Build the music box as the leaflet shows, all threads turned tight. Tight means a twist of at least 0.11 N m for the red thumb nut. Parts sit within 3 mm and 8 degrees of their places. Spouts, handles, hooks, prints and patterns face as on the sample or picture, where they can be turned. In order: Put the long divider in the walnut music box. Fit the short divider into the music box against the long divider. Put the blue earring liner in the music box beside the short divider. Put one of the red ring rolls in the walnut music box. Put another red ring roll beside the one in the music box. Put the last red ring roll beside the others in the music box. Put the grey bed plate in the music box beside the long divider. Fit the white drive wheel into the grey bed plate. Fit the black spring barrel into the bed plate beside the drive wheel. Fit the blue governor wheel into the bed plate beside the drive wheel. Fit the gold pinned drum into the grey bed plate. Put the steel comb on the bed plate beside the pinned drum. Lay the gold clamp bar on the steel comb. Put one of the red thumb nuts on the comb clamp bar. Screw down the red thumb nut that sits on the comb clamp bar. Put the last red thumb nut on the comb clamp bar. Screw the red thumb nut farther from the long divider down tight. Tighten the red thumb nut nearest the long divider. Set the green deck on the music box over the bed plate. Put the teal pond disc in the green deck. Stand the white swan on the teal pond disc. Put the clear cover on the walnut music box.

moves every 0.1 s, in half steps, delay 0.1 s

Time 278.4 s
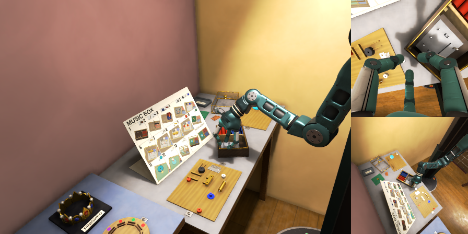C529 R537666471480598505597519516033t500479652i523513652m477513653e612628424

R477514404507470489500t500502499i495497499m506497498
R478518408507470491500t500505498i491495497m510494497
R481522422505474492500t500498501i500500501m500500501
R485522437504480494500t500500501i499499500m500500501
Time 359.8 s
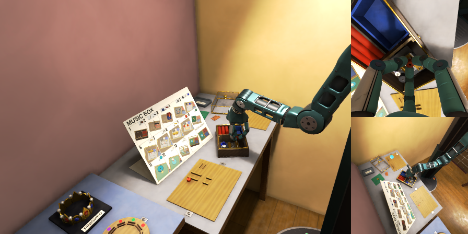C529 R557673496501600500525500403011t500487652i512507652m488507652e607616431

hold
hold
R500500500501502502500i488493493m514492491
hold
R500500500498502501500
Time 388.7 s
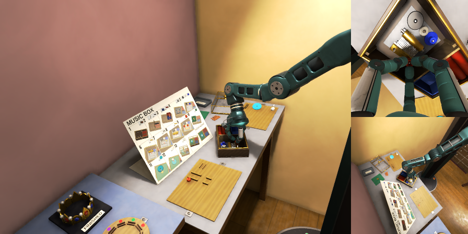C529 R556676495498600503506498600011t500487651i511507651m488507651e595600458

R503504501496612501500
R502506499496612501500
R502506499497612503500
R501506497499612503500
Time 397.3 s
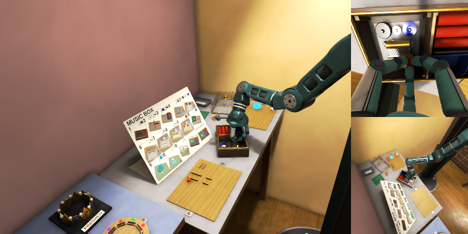C529 R556676495499600502576499565010t500487652i511507651m488507651e604610448

R502506499497612503500
R502506499499612503500
R502506499499612503500t500504498i495496497
R502506499499608503500i495496497
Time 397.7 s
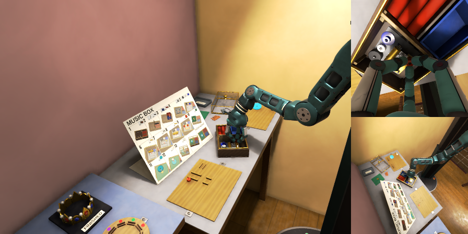C529 R556676496498600502600502491011t500487652i512507651m488507651e610616436

R501506497499594503500i495496498
R499506498499574503500i496496498m504497498
R499504498498544501500
R499504498500518500500i495496497m504497498
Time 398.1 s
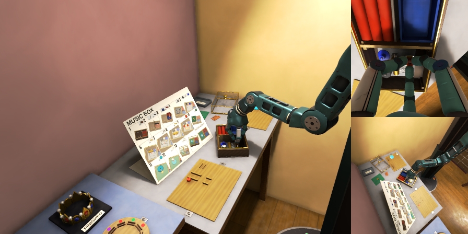C529 R556676496497600502577504436011t500487652i512507651m488507651e611617430

Ri495496497m504497498
Ri495496497m504497498
Rt500503499i496497498m503498499
R500500500t500501500i499499500m501499500
R500496500499498498500t500499500i501500500m499500500
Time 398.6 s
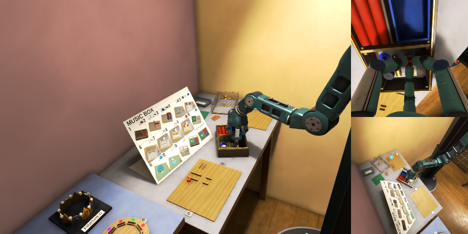C529 R556676496497600503574504433011t500487652i512507651m488507652e611617430

R500490500499488498500t500499500i501501500m499501500
R500488500499476498500t500498500i502501500m498501500
R501488502499454498500t500497500m498501500
R503494501499432498500t500496500i502501501m497501500
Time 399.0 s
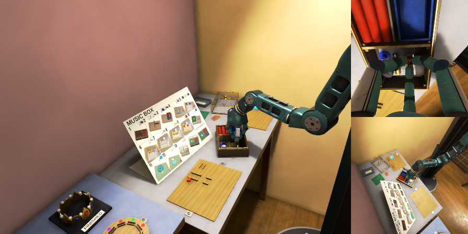C529 R556674496498600502582503443014t500485652i513508651m486508652e611617432

R502498499499408498500i502501501
R501500502501390497500i502501501m498501501
R499498503501382497500
R499498503499380498500t500499501
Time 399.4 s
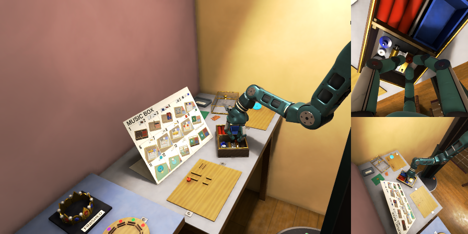C529 R557674496499600502600501509020t500482652i515509652m484509652e608613441

R499500503497380499500
R499500503497380499500
R500500500499380498500
R500498500499380498500
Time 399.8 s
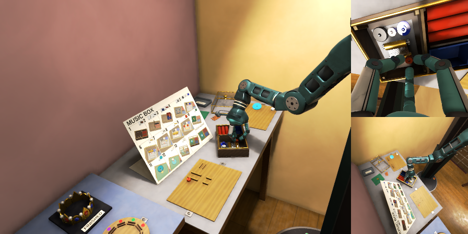C529 R556674496499600500558500582021t500481653i516509652m484509653e599604456

R497498499499382498500
R498498501497382499500
R499500498497380499500
R499500498498380501500
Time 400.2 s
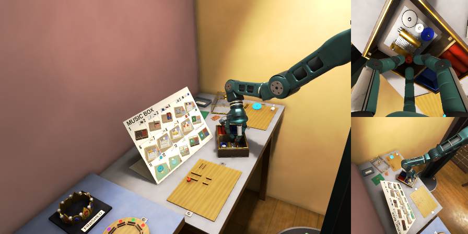C529 R556674496500600500476500597021t500481653i516509652m484509653e587591464

R499500496500380500500
R499500498500382500500
R501500497500398500500
R499500498500418500500
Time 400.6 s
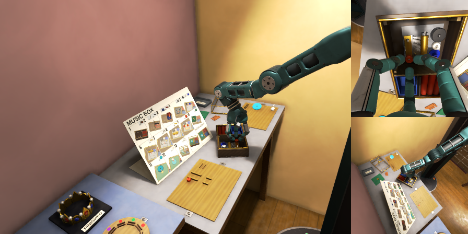C529 R556674496500600499411500545021t500481653i516509652m484509653e582593458

R500504500503442501500
R500508500503464501500
R502514499503484503500
R499518498503496503500
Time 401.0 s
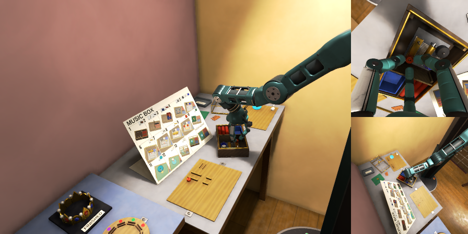C529 R556675496499600500400499510021t500481653i516509652m484509653e584598453

R499514498
R500506500503500501500
hold
Rm499501500
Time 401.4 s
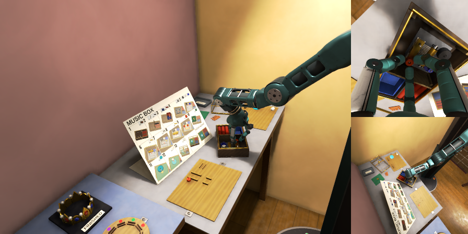C529 R556677496498600503400498509020t500481653i516509652m485509652e585599452

Rt500504500i498499500m502499500
R499502498t500506499i496498500m504498500
hold
Rt500501500i499500500m504498500
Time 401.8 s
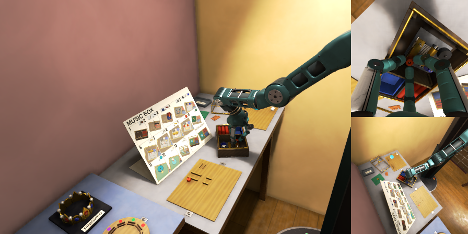C529 R556677496498600503400498509016t500484653i514508653m487508652e585599452

Rt500502499i498499499m501499499
Rt500510496i489493494m510494494
Rt500517491i480488487m518489487
Ri481489488m517490489
hold
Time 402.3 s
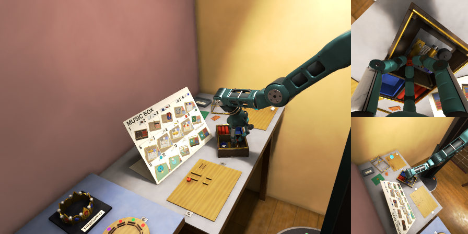C529 R556677496498600502400498509011t500486652i512507652m489506651e585599452

R500500500500502500500
hold
R500500500500506500500
R499502498500510500500
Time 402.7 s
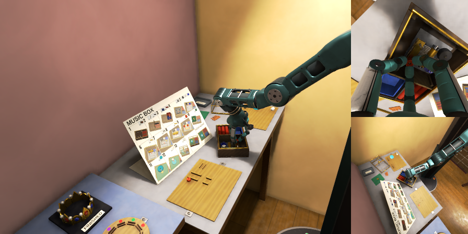C529 R556677496498600502401498511011t500486652i513507652m489506651e584598452

R500504500500518500500
R500504500498526501500
R500504500498542501500t500516491i480488487m518489488
R500504500498554501500t500519490i477487485m521488486
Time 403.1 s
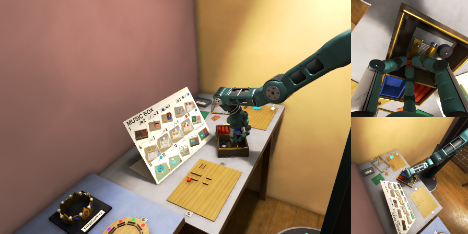C529 R556677496498600502405498530011t500486652i512507652m489506651e583595456

R500506500498562501500t500521488i476486483m523487484
R502506499499564503500
R502506499497564503500m522487484
R502506499496564501500m521487485
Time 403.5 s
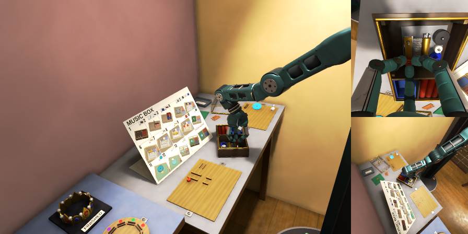C529 R556677496498600504426496568010t500485652i511506651m490506651e583592461

R501506497494564502500
R501506497497564503500
R501506497497564503500
R501504497497564503500
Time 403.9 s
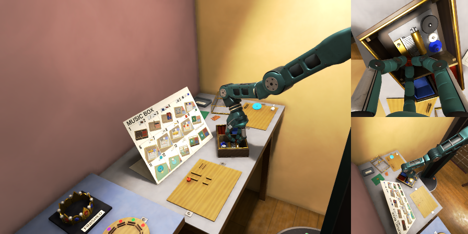C529 R556677496498600503464497593010t500485652i511507651m490506651e587593462

R499504498497564503500
R499504498499564503500
R499504496499562503500i477486484m522486484
R499504496499562503500i477485484m522486484
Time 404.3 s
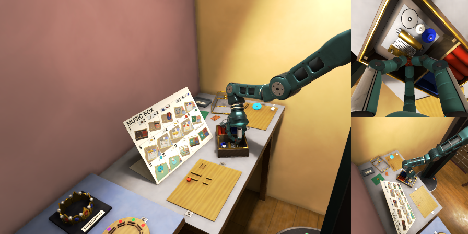C529 R556677496498600503508498600010t500486652i511507651m490506651e593598460

R499504498499564503500i477485484m522486484
R499504498499564503500i477485483m522486484
R499504496499564503500i478486484m521486484
R499506496499564503500i479486484m521486484
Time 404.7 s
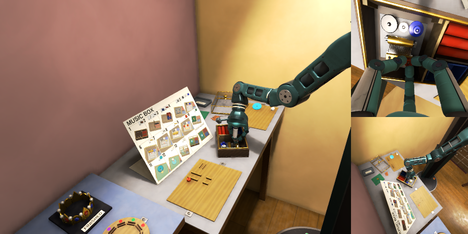C529 R557677496499600503550498586009t500485652i511506651m490506651e599604455

R499508496497564503500t500522487i479486484m521486484
R499508496498564505500i479486484m521486484
R497508497500564504500i479486484m521486484
R497508497501564504500i479486484m521485484
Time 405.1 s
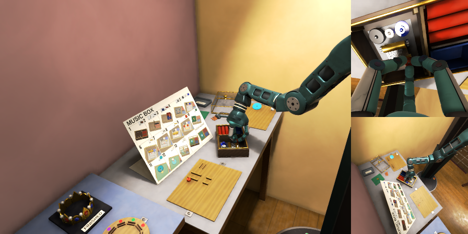C529 R557677496499600502583500556009t500486652i511506651m490506651e604609448

R497508497500566504500i479486484m521485484
R497508499499562503500i479486484m522485484
R497508499499550503500i479485484m522485484
R497508499499538503500i479486485m521485484
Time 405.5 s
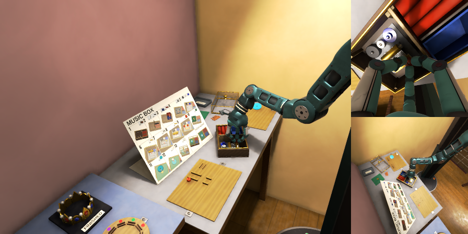C529 R557677496499600503598501518010t500486652i511506651m489506651e608614441

R497506499499524503500i479485485m521485484
R496506500498514501500i479485484m521484484
Ri479485484m521484484
Ri479485484m521484484
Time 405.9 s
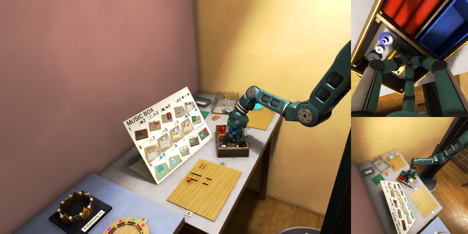C529 R557677496498600502600502506010t500486652i511506651m489506651e609614439

Ri479485484m521484484
Ri479485484m521484484
Rt500516492i484488489m516488489
R496502500t500506498i494496497m506496497
R496498500t500499500i501500500m499500500
R496486500500498500500t500499500
R497474499500494500500t500498499i501501499m499501499
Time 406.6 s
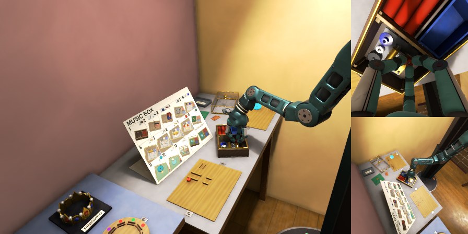C529 R556676496498600502600502506013t500484652i513507652m488507652e609614439

R500464500500490500500i501501499m499501499
R502462499500490500500t500498500i503502500m497502500
R500466500500490500500i503502501m496502501
R500476500500492500500t500499501
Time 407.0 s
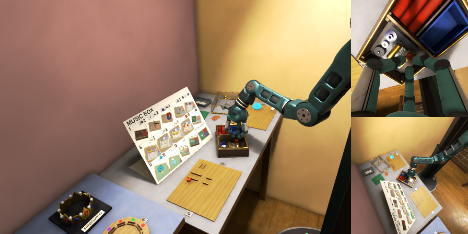C529 R556669495498600502599502513018t500482652i515508652m486508651e609614440

R501488502500494500500t500499501m498501501
hold
hold
hold
Rt500497500i503502501m493504500
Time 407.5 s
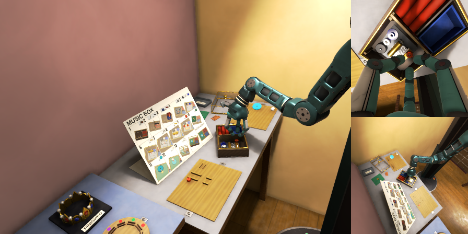C529 R556667496498600502599502516020t500481653i516509652m484509652e608614440

hold
Rm493504500
Ri501501500m495503501
R499500498
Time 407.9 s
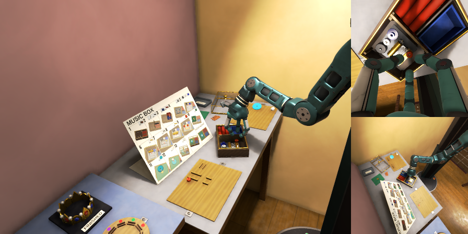C529 R556667496498600502599502516030t500479653i518511653m477513652e608614440

Rm498501500
hold
hold
hold
R497498497500492500500
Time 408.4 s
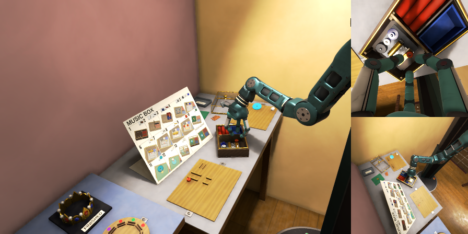C529 R556667495498600502599502516031t500479653i518511653m475514652e608614440

R492498495500482500500
R485498489500470500500
R481496484501458497500
R477494479501444497500
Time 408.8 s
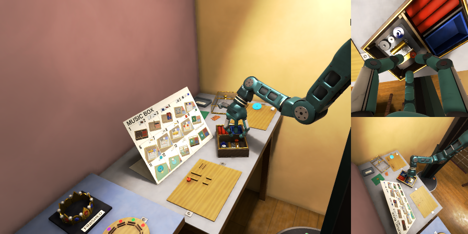C529 R554667493498600502594501535031t500479653i518511653m475515652e606613442

R471494474499434498500
R469494473500432500500
R469494473502432499500
R471494473508434504500
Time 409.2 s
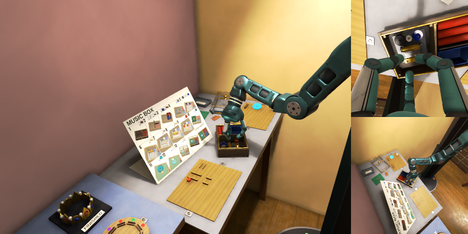C529 R547665488498600502566499575032t500479653i518511653m475515652e600609446

R473494474514434508500
R475496473520436514500
R475498473525438516500
R477498472529440519500
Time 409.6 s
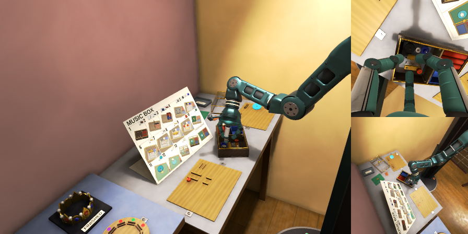C529 R541664482486598513525491596032t500479653i519511653m475515652e598610443

R478498474530440517500
R476500475531440514500
R474500476531440510500
R474500476532440505500
